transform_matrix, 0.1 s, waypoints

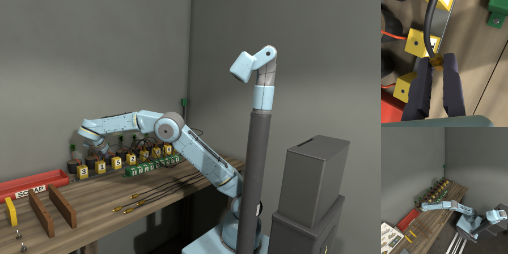R 639 288 117, 41 -46 -79, -85 -51 -15, 13. Base. Camera -342 725 510, 68 -69 -23, -70 -71 5
matrix: 0.334 -0.848 0.411 0.639 -0.727 -0.509 -0.460 0.288 0.600 -0.145 -0.787 0.117; gripper: 0.013
base: 0.000 0.000 0.000

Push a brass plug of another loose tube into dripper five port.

matrix: 0.305 -0.819 0.485 0.683 -0.523 -0.570 -0.634 0.262 0.796 -0.060 -0.602 0.113; gripper: 0.000
